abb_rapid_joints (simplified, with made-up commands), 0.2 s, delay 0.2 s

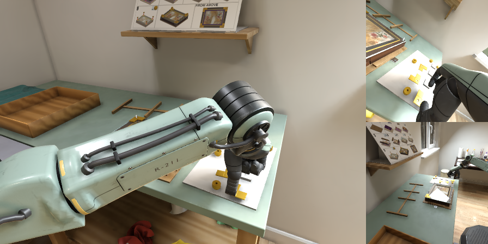R joints 15 4 96 23 -71 -39, 580 -37 46, 0 0 -100, 92 39 0, 28, tips 22 24 129, 22 89 130, 8 52 90, -14 48 79. Torso joints 740. Base. Camera 242 -281 411, 53 71 -46, 79 -61 -3
MoveAbsJ [14.6,4.1,96.2,22.8,-71.1,-39.3], v10, fine, tool0;
g_MoveTo 27.5;
Set_thumb [22.1,23.7,129.0];
Set_index [22.0,88.6,130.2];
Set_middle [8.2,52.1,89.6];
Set_ring [-13.9,48.2,79.2];
Set_torso [740.0];
Set_base [0.0,0.0,0.0];

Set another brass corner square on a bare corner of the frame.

MoveAbsJ [14.6,4.0,95.5,23.0,-70.3,-39.8], v30, fine, tool0;
g_MoveTo 27.9;
Set_thumb [22.2,24.0,128.9];
Set_index [22.0,88.0,130.2];
Set_middle [8.2,52.1,89.7];
Set_ring [-13.9,48.8,78.8];
